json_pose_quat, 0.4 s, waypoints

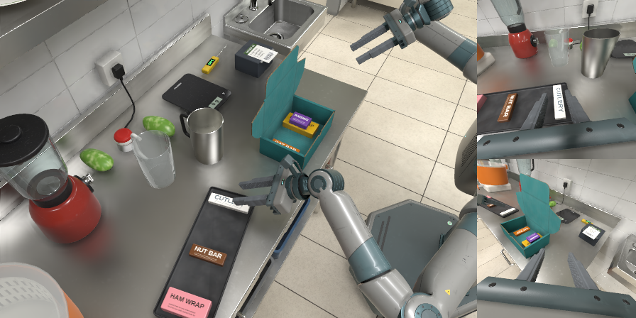R 545 -116 206, 70 41 -59, 51 -86 0, 59. L 700 474 86, 82 9 -57, 11 -99 0, 45. Base. Camera 459 981 968, 27 -55 -79, -91 -42 -1
{"right": {"position": [0.545, -0.116, 0.206], "rotation": [0.118, -0.860, -0.235, -0.438], "gripper": 0.059}, "left": {"position": [0.700, 0.474, 0.086], "rotation": [0.026, -0.884, -0.048, -0.465], "gripper": 0.045}, "base": [0.000, 0.000, 0.000]}

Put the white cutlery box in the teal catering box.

{"left": {"position": [0.736, 0.478, 0.037], "rotation": [0.024, -0.882, -0.050, -0.467], "gripper": 0.042}}
